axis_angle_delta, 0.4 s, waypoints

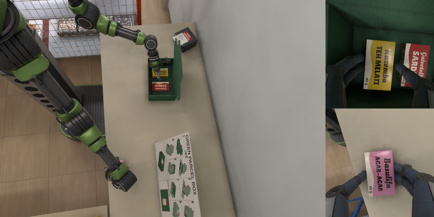R 307 -534 820, 3 27 -96, 99 -11 0, 50, tips 0 -33 145, 12 35 147, -12 35 146. L 569 39 848, 28 0 -96, 0 -100 0, 65, tips 0 42 145, 12 -41 147, -12 -41 147. Base. Camera 446 -613 2103, 10 31 -95, 100 -5 8

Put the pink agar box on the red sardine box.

right position: -0.1 0.0 0.5; rotation: -0.78 -0.63 0.00 1.9; gripper: 3.5; thumb: 0.0 0.8 -0.1; index: 0.0 -0.7 -0.1; middle: 0.0 -0.7 -0.1
left position: -1.0 2.4 8.4; rotation: -0.18 -0.74 -0.65 5.6; gripper: 5.8; thumb: 0.0 -0.3 0.0; index: 0.0 0.3 0.0; middle: 0.0 0.3 0.0
base: 0.0 0.0 0.0
